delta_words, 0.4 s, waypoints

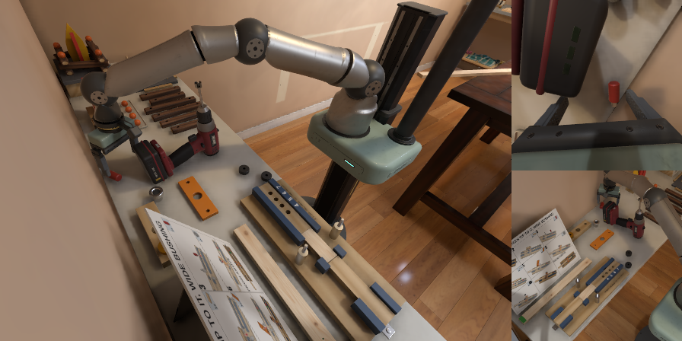R -346 540 539, -7 100 0, -41 -3 -91, 100. Base. Camera 588, 6 71 70, 100 -8 0

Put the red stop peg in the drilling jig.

R down 31 near 1 tipaway 0 B500500500
